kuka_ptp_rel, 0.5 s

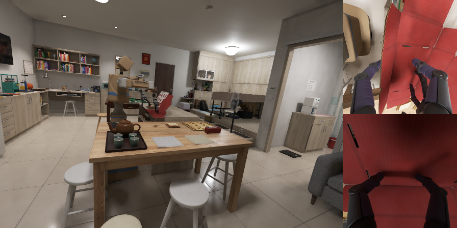R joints 92 -2 -105 67 -71 -6 71, 480 -68 19, 23 0 -97, 2 100 1, 71, tips 0 -45 146, 0 43 146. L joints 111 -2 -114 115 -67 -12 36, 367 66 66, 35 -4 -94, 92 20 34, 62, tips 0 36 146, 0 -42 147. Torso joints 456. Base. Camera -91 -1855 386, 39 90 -19, 92 -38 9

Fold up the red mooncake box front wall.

R: PTP_REL {A1 0.03, A2 -0.03, A3 0.00, A4 -0.07, A5 -0.01, A6 0.05, A7 -0.04}
R: GRIP(75.4)
R: SET_thumb({thumb_x 0.0, thumb_y -1.4, thumb_z 0.5})
R: SET_index({index_x 0.0, index_y 1.0, index_z 0.6})
L: PTP_REL {A1 -0.05, A2 1.07, A3 -2.59, A4 -9.27, A5 3.80, A6 1.16, A7 -10.17}
L: GRIP(3.4)
L: SET_thumb({thumb_x 0.0, thumb_y -23.9, thumb_z -5.9})
L: SET_index({index_x 0.0, index_y 32.9, index_z -9.7})
